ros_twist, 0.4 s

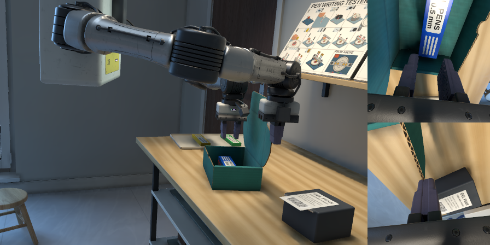R 576 -216 183, 0 0 -100, 100 10 0, 0. L 480 18 133, 1 0 -100, -100 -9 -1, 31. Base. Camera 336 -1218 422, -1 98 -21, 100 2 6

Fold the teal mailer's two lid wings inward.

right_twist: {linear: {x: 0.000, y: 0.000, z: 0.000}, angular: {x: 0.00, y: 0.00, z: 0.00}}
right_gripper: {position: 0.000}
left_twist: {linear: {x: 0.021, y: 0.217, z: 0.052}, angular: {x: 0.00, y: 0.01, z: 0.00}}
left_gripper: {position: 0.000}
cmd_vel: {linear: {x: 0.000, y: 0.000}, angular: {z: 0.000}}
